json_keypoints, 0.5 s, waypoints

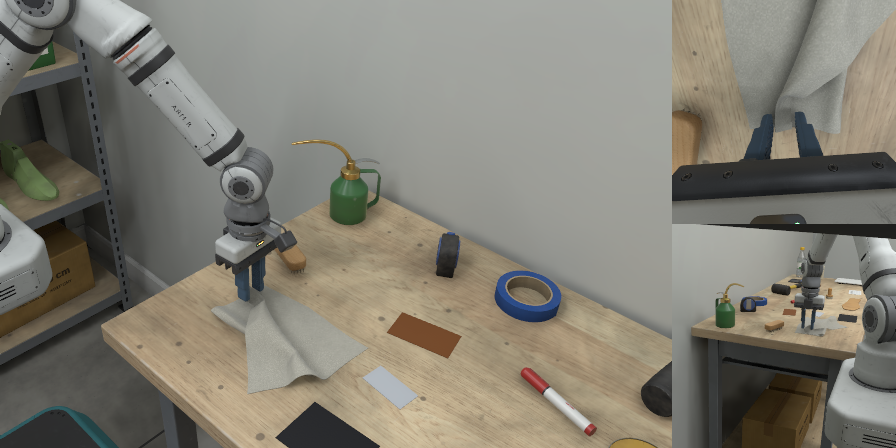R 354 -434 31, -1 0 -100, -100 -8 1, 24. Camera -229 -1118 781, 63 54 -57, 67 -74 4
{"arm": {"points": [354.5, -434.5, 150.6, 375.9, -432.4, 30.5, 331.6, -436.1, 30.7]}}

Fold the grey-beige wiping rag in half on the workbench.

{"arm": {"points": [330.2, -462.8, 193.5, 354.3, -464.5, 73.4, 304.9, -461.0, 73.6]}}
